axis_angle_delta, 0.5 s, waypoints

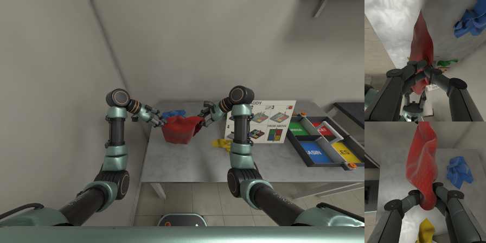R 548 -92 1077, 16 57 -81, 99 -4 16, 0, tips 0 -7 147, 12 5 148, -12 5 148. L 550 101 1076, 16 -64 -75, 99 12 11, 0, tips 0 6 145, 12 -5 148, -12 -6 145. Base. Head 0 49. Camera 134 0 1551, 66 0 -75, 0 -100 0

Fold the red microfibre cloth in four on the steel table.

right position: -0.1 0.0 0.1; thumb: 0.0 2.5 -1.5; index: 0.0 -2.0 -1.0; middle: 0.0 -2.1 -1.1
left position: -0.1 0.0 0.0; rotation: 0.29 0.87 -0.39 0.1; thumb: 0.0 -2.1 -1.2; index: 0.0 2.1 -1.0; middle: 0.0 1.5 -0.7
